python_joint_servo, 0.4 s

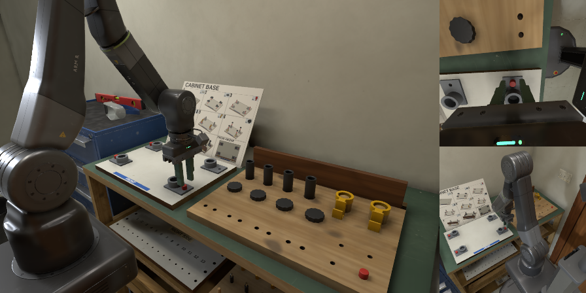R joints -5 30 115 0 35 93, 406 -33 62, 0 0 -100, -100 -4 0, 29. Torso joints 493. Base. Camera -50 -575 443, 69 61 -37, 65 -76 -4
arm.servo_j([-0.090, 0.532, 1.999, 0.000, 0.610, 1.618])
arm.gripper.move(0.029)
torso.move(0.493)
base.move(0.000, 0.000, 0.000)

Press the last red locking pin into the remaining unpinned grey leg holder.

arm.servo_j([0.209, 0.531, 1.920, 0.006, 0.691, 0.980])
